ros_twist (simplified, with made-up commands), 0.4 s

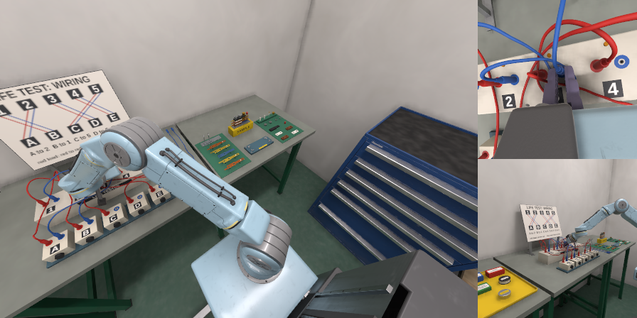R 668 366 941, 73 0 -69, -1 -100 0, 11. Base. Camera 2 137 1498, 54 -40 -74, -60 -80 0

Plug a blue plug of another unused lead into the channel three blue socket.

twist: {linear: {x: -0.002, y: 0.001, z: 0.021}, angular: {x: 0.00, y: 0.00, z: 0.00}}
gripper: {position: 0.000}
cmd_vel: {linear: {x: 0.000, y: 0.000}, angular: {z: 0.000}}
